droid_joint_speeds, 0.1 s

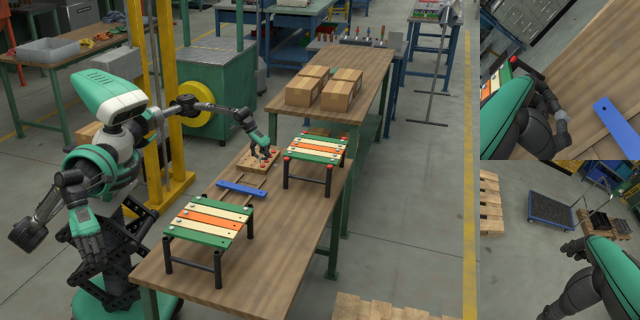R joints -31 63 92 119 64 -110 31, 286 -576 306, 0 1 -100, 70 -71 0, 96, tips 15 -12 123, 21 106 124, 4 106 125, -13 107 122, -28 104 102. L joints 100 66 -84 94 84 -59 10, 605 304 166, 0 0 -100, -95 32 0, 5, tips 18 -32 106, 18 -60 108, 7 -45 63, -10 -42 56, -22 -42 51. Torso joints 197. Base. Camera 948 -1514 1179, -21 85 -48, 97 23 -2

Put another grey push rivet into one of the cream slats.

[0.01, 0.00, 0.02, 0.00, 0.01, -0.01, -0.01, 0.00, 0.000, 0.000, 0.000, 0.000, 0.000, 0.000, 0.000, 0.000, 0.000, 0.000, 0.000, 0.000, 0.000, 0.000, 0.000, 0.33, -0.45, -0.25, 0.00, -0.07, -0.08, 0.46, 1.00, 0.000, 0.000, 0.000, 0.000, 0.000, 0.000, 0.000, 0.000, 0.000, 0.000, 0.000, 0.000, 0.000, 0.000, 0.000, -0.003, 0.000, 0.000, 0.00]
